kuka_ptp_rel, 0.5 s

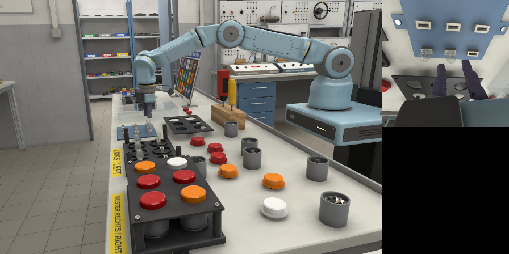R joints 13 69 4 45 -26 77 -49, 750 -151 71, 0 -1 -100, 29 -96 1, 27. Torso joints 523. Base. Camera 831 952 335, -21 -94 -28, -97 23 -3

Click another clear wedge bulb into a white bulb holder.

PTP_REL {A1 0.07, A2 1.27, A3 0.10, A4 -0.12, A5 0.34, A6 -1.42, A7 0.54}
GRIP(26.7)
